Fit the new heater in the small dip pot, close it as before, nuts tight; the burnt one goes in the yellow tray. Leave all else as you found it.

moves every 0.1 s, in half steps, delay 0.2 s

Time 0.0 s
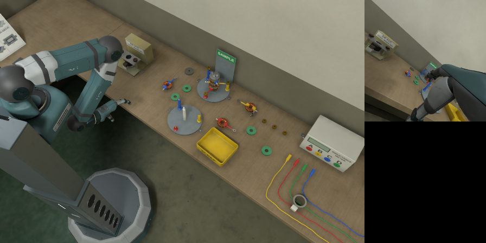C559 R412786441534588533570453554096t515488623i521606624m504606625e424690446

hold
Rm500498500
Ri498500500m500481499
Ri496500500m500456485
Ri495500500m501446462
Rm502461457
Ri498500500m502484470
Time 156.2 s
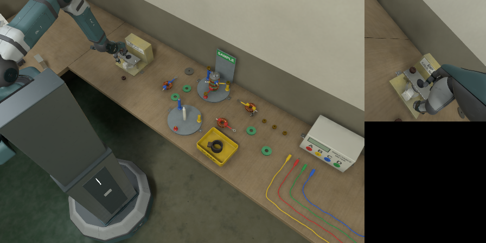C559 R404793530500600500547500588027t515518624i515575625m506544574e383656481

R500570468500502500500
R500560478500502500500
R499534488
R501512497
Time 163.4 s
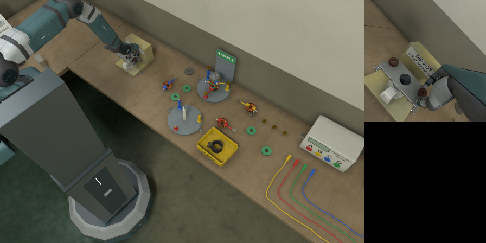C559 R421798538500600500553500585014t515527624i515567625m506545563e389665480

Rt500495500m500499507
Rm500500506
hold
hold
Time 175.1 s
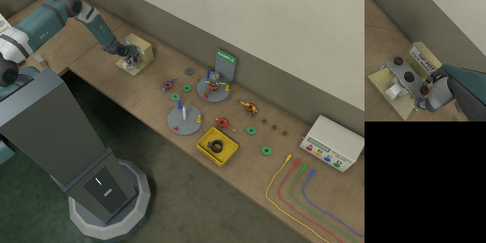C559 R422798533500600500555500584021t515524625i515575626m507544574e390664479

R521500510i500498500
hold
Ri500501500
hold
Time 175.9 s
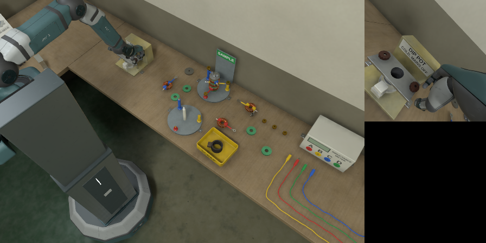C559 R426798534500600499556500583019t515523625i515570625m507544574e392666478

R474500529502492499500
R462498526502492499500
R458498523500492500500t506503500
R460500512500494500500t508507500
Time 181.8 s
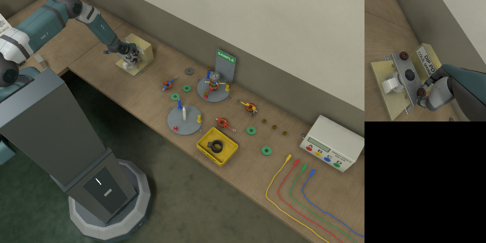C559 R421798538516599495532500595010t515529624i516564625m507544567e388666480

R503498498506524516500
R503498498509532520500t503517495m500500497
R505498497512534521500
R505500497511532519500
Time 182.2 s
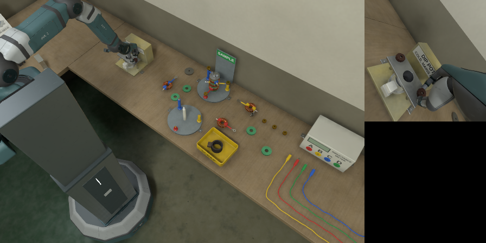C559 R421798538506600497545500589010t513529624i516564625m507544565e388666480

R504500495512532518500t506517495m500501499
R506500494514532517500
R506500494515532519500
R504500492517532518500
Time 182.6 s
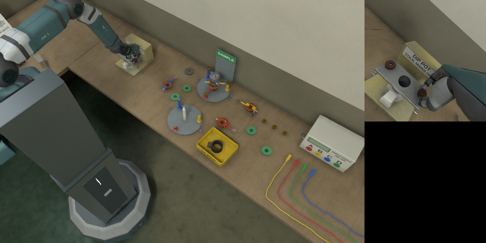C559 R421798538493600507564500577010t513529624i517564625m507545563e389666479

R504500492518532517500t506517495
R503502493519530514500
R503502493520530515500
R502502492522530514500t508517495
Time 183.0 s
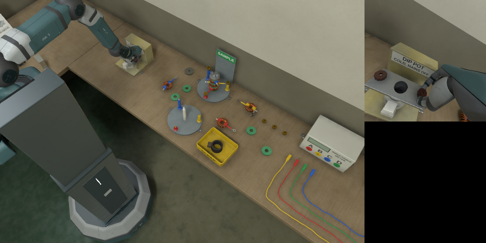C559 R421798537484596522580500560010t513530624i516564625m507545563e391667479

R502502492523528513500
R502502492525526512500
R502504492525526512500
R502504489527526511500
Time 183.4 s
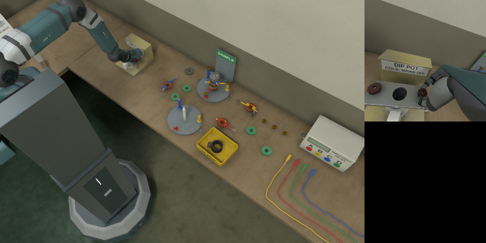C559 R421798537481589541590499543009t516531624i517564625m507545563e391669478

R502502489527522511500
R502502489516514506500
R503502491507506503500
hold
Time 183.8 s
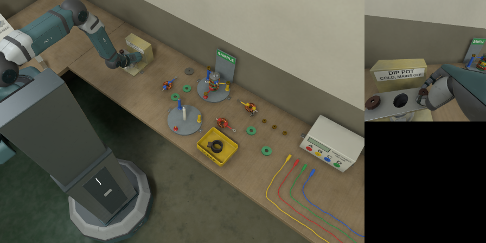C559 R421798537482579558596500529009t516531624i517565625m507545563e391673478

hold
R503500493t504511497i501487496
Rt501504499i500496499
Rt500499500i500501500
Rt500497500i500503500
Rt500495500i500504500
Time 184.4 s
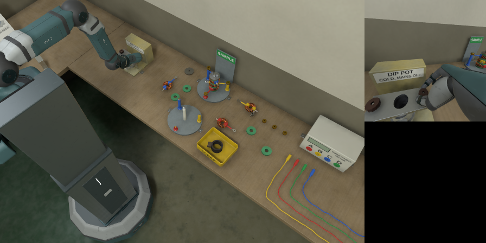C559 R421799537482579559596500529011t516530624i517566626m507545563e392673478

Rt499488500i499510499m500499505
Rt500490501i499508500m500499506
Rt500494500m500500506
Rt500498500i499501500m499500506
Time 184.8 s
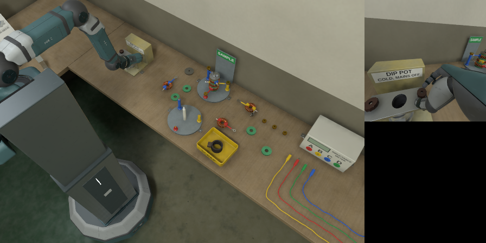C559 R421799536482579558596500529025t515520624i516575625m507544567e392673478

Rm499499505
hold
Rm500500502
hold
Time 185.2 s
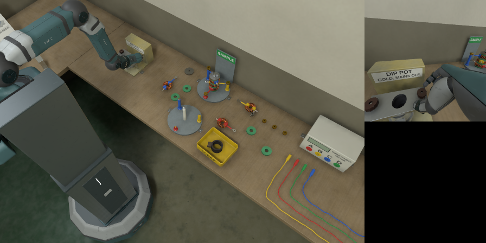C559 R421799537482579558596500529027t515518624i515576625m506543574e392673478

hold
R500484500
R500468500499498498500
R494466506494492494500
R486478512489484491500
R482488519486478486500
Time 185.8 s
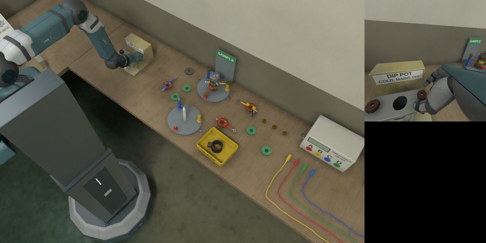C559 R421795536483580558596499530027t515518624i515576625m506544574e392668478

R480496521482474483500
R478498522482474483500
R477498520482474483500
R477498520484474484500
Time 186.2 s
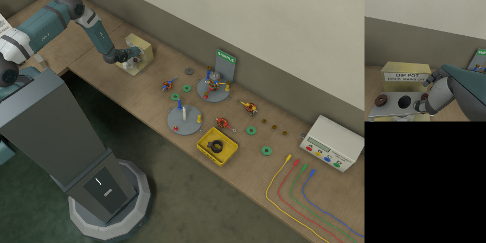C559 R417793540483588543588494547027t515518624i515576625m506544574e389665480

R478498522484472484500
R478498522483472482500
R477498520484472484500
R477498520484472484500
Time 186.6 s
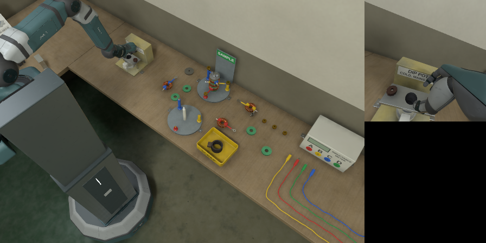C559 R413793543486594531578490562027t515518624i515576625m506544574e386664481

R477498520484472484500
R477498520484472484500
R476500521484470484500
R476500518486470483500
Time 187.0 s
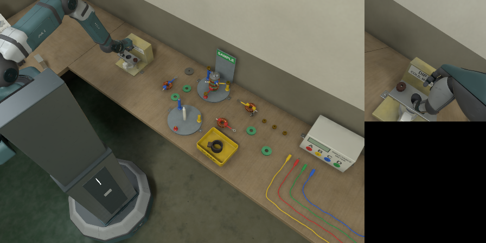C559 R409792547493598518562490578027t515518624i515576625m506544574e382663483

R476500518487470485500
R476500518487470485500
R477500520487470485500
R477500520487470485500
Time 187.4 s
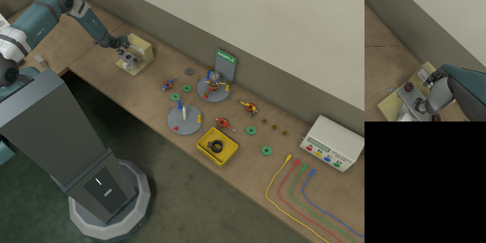C559 R404793551504600506540493591027t515518624i515576625m506544574e379663485

R476502518487470485500
R480510516488474486500
R482520512491480489500
R490526507
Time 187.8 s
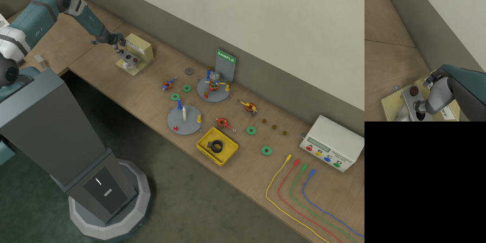C559 R401793554513599499521498598027t515518624i515576625m506544574e375664486

R497526502499496498500
R500516500
hold
hold
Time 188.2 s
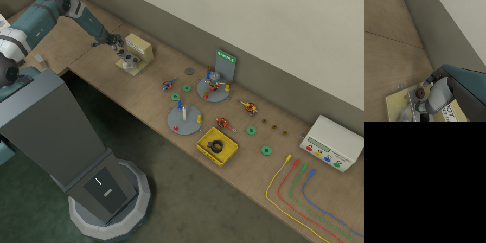C559 R399798555517599497514500599027t515518624i515576625m506544574e374669487

Rt500505500i500495500
hold
Ri500495500
Rt500503500i500495500
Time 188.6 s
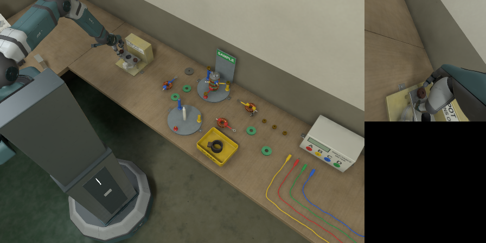C559 R399798555517599497514500599021t516522624i515572625m506544574e374669487

Rt500503500i500495500
Rt500503500i500495500
Rt500504500i500495500
Ri500495500
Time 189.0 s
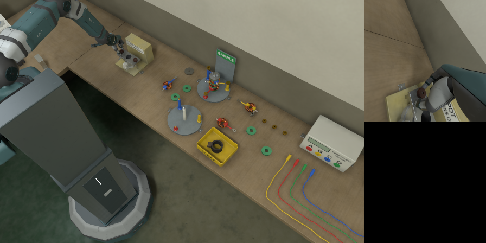C559 R399798555517599497514500599015t516525624i516567626m506544574e374669487

Rt499504500i499500500
R499500498t499504500
Rt500505499i501492498m500500499
Rt501511497i502484496m500500497
Rt502513496i503481494
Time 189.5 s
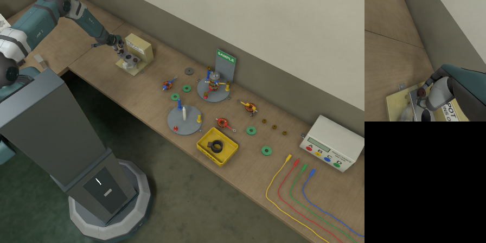C559 R399798555517599497514500599012t515528624i515567626m506544574e374669487

Ri503483495m500500497
Rt502515496i503483495m500500497
Rt502517495i503481494m500500497
Ri502480493m500500497
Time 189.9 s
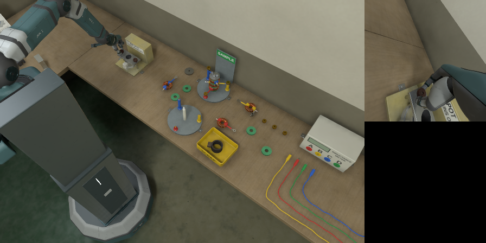C559 R399798555517599498514500599010t515529624i516564626m506544570e374669487

R499500498501502502500m500500497
R502500499501514509500m500500497
R503500498502524518500
R505500497505532521500t503518495m500500497
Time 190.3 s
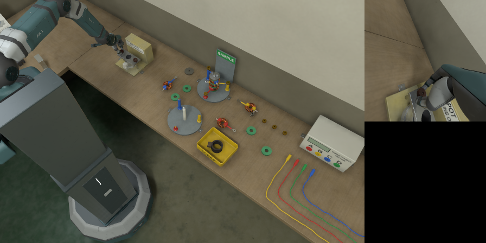C559 R399798555514599498518500598010t514529624i515563626m506544566e374669487

R505500497507534522500
R507500496507534522500
R507500496509532520500m500501499
R506500494511532519500
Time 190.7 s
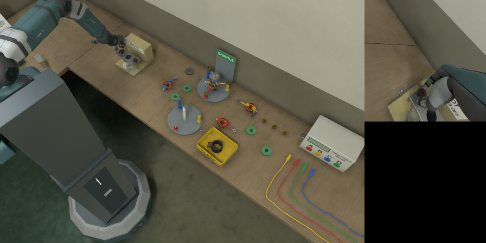C559 R399798556498600501540500592010t514529624i515564626m506544564e376669487

R504502495512532521500
R501502494513532520500
R503502493515532519500
R503502493515532519500t506517495i503481494
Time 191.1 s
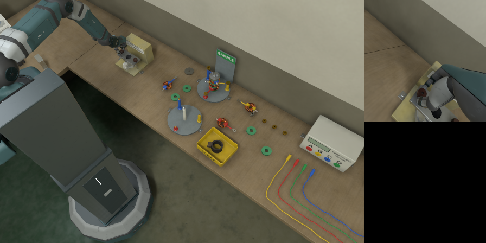C559 R399798555485598511559500580010t513529624i515564626m506545563e377669486

R503502493518530519500
R502502492519530518500
R502504492521528517500
R502504492521528517500
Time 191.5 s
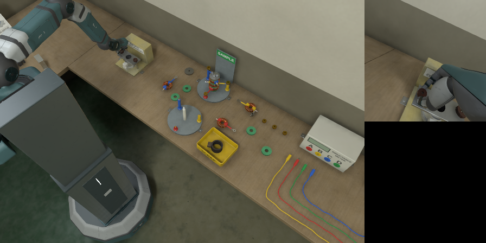C559 R400798555476593529577500564010t513530624i515564626m506545563e378670486

R500504493524526518500
R500504493526524517500
R500504493524522515500t506516495
R500504493517514510500
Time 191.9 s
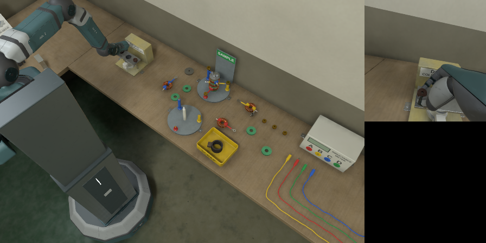C559 R400798555473584546586500551010t513530624i515564626m506545563e378673485

R499502496
hold
hold
Rt503508498i501490497
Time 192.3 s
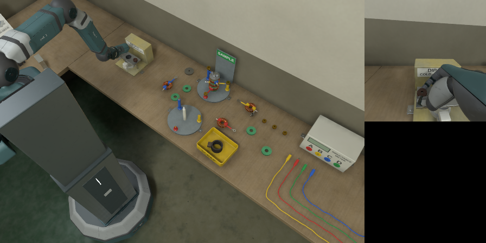C559 R400799554472579554589500545010t514530624i515565626m506545563e378675485

Rt500499500i500499500
Rt500498500i500502500
Rt500496500i500504500
Rt500489500i500510499m500500502
Rt501486501i500512499m500499505
Rt501486500m500500506
Rt501492500i500502500m500500506
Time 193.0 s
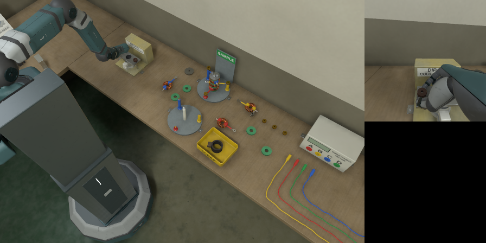C559 R399799554472579554589500545021t514523624i515573626m506545564e378675485

Rt500501500i500498500m500500506
Rt500504500m500499505
Ri500498500
Rt500502500
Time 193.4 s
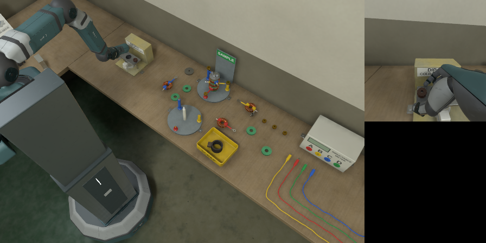C559 R400799554472579554589500545031t515515624i515577625m506544572e378675485

hold
hold
R500484500
R499468498t500494500i500507500
R497456492500496493500t500487500i500514500
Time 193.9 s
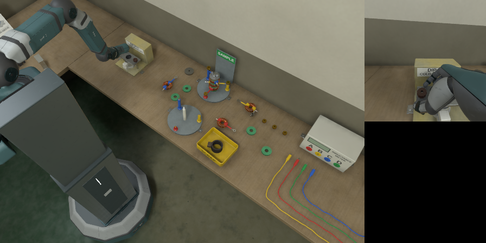C559 R400798554472579554589500545027t515517624i515576625m506543574e378674485

R492456481500490486500i500512500
R487458473500484478500
R482464466499480474500
R480468463499480469500
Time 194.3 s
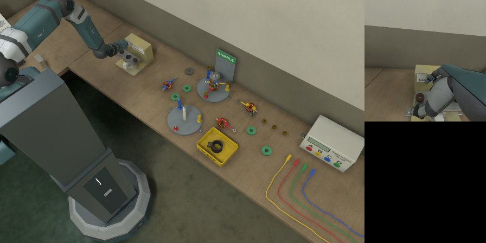C559 R398788550477582552585490552046t515505624i515589626m506543574e379665485

R480470460499480469500
R480470460499480469500
R479470461500480468500
R479470461499480467500
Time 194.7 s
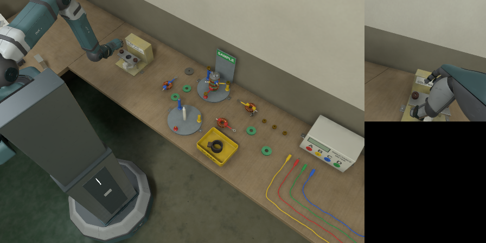C559 R395782542487586549574475563047t515505624i515589625m506543574e378658485

R479470461498482468500
R479470461498482468500
R479472461499482467500
R480472460499484467500
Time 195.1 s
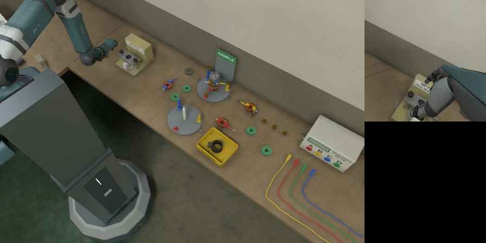C559 R392776534502588547556460572047t515505624i515589625m506543574e377654484

R482472462498484468500
R482476466498486472500
R486482476500490478500
R493490486501494487500
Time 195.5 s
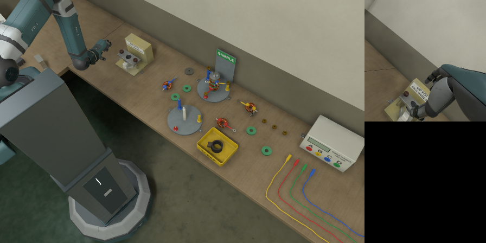C559 R389770526517586547537450578047t515505624i515589625m506543574e376651484

hold
hold
hold
hold
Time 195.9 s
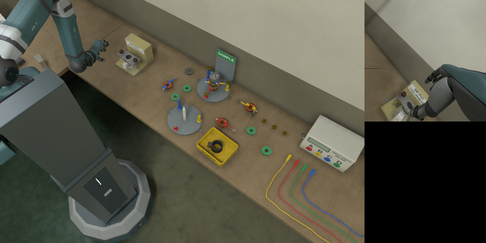C559 R388769524520585548532448579047t515505624i515589625m506543574e375651484

hold
hold
hold
hold
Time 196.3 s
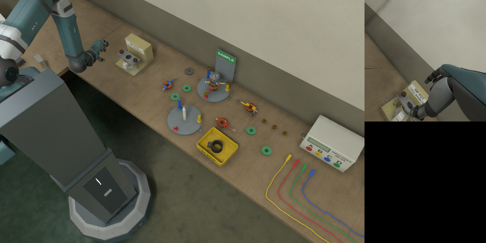C559 R388769524520585548532448579047t515505624i515589625m506543574e375651484

hold
hold
hold
hold
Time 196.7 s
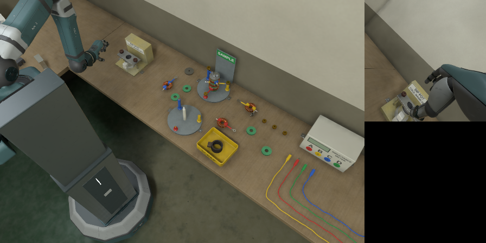C559 R388769524520585548532448579047t515505624i515589625m506543574e375651484

done
